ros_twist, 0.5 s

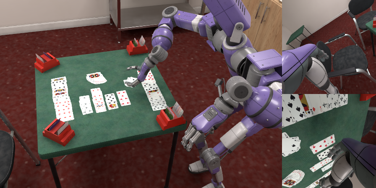R 510 -280 127, 75 -56 -37, 17 69 -71, 63, tips 15 8 124, 21 86 126, 4 86 125, -13 86 122. L 439 389 362, 0 0 -100, -98 -21 0, 96, tips 15 12 123, 21 -106 124, 4 -106 125, -13 -107 122. Camera 835 935 1131, -23 -70 -67, -96 28 3

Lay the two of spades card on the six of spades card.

right_twist: {linear: {x: 0.003, y: 0.009, z: 0.016}, angular: {x: 0.00, y: 0.00, z: 0.00}}
right_gripper: {position: 0.064}
right_thumb: {thumb_x: 0.000, thumb_y: 0.000, thumb_z: 0.000}
right_index: {index_x: 0.000, index_y: 0.000, index_z: 0.000}
right_middle: {middle_x: 0.000, middle_y: 0.000, middle_z: 0.000}
right_ring: {ring_x: 0.000, ring_y: 0.000, ring_z: 0.000}
left_twist: {linear: {x: 0.000, y: 0.000, z: 0.000}, angular: {x: 0.00, y: 0.00, z: 0.00}}
left_gripper: {position: 0.096}
left_thumb: {thumb_x: 0.000, thumb_y: 0.000, thumb_z: 0.000}
left_index: {index_x: 0.000, index_y: 0.000, index_z: 0.000}
left_middle: {middle_x: 0.000, middle_y: 0.000, middle_z: 0.000}
left_ring: {ring_x: 0.000, ring_y: 0.000, ring_z: 0.000}
